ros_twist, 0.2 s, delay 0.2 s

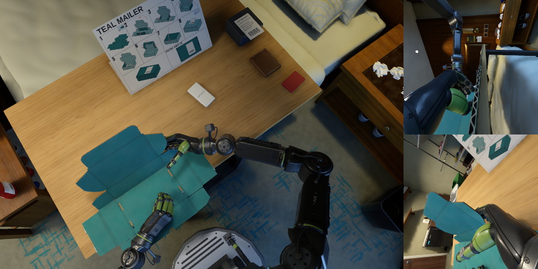R 538 -102 135, 1 100 -3, 91 -2 -41, 96, tips 15 -11 123, 21 104 125, 4 104 125, -13 105 122, -28 103 103. L 426 -12 20, 76 -46 -46, 24 86 -45, 18, tips 14 -31 124, 21 -64 125, 4 -64 126, -12 -65 122, -28 -67 109. Base. Camera 264 -67 1125, 25 -18 -95, -58 -81 1

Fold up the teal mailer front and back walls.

right_twist: {linear: {x: -0.075, y: -0.013, z: -0.025}, angular: {x: -0.17, y: -0.64, z: 0.24}}
right_gripper: {position: 0.096}
right_thumb: {thumb_x: 0.000, thumb_y: 0.000, thumb_z: 0.000}
right_index: {index_x: 0.000, index_y: 0.000, index_z: 0.000}
right_middle: {middle_x: 0.000, middle_y: 0.000, middle_z: 0.000}
right_ring: {ring_x: 0.000, ring_y: 0.000, ring_z: 0.000}
right_little: {little_x: 0.000, little_y: 0.000, little_z: 0.000}
left_twist: {linear: {x: -0.001, y: -0.002, z: 0.001}, angular: {x: 0.00, y: 0.00, z: 0.00}}
left_gripper: {position: 0.034}
left_thumb: {thumb_x: -0.005, thumb_y: 0.001, thumb_z: -0.001}
left_index: {index_x: 0.000, index_y: 0.000, index_z: 0.000}
left_middle: {middle_x: 0.000, middle_y: 0.000, middle_z: 0.000}
left_ring: {ring_x: 0.000, ring_y: 0.000, ring_z: 0.000}
left_little: {little_x: 0.000, little_y: 0.000, little_z: 0.000}
cmd_vel: {linear: {x: 0.000, y: 0.000}, angular: {z: 0.00}}
